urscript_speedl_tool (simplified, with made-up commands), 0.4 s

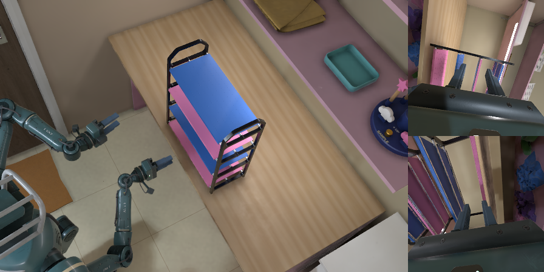R -11 1677 820, 87 -2 50, 1 100 1, 27. L -228 1469 885, 70 6 72, 4 -100 4, 45. Base. Camera 1728, 7 87 49, 100 -8 0

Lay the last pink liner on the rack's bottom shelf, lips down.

right: speedl(in_tool([-0.003, -0.068, -0.122, 0.00, 0.00, 0.00]), a=5)
right: rq_move(94)
left: speedl(in_tool([0.000, 0.000, 0.000, 0.00, 0.00, 0.00]), a=5)
left: rq_move(151)
set_base([0.000, 0.000, 0.000])
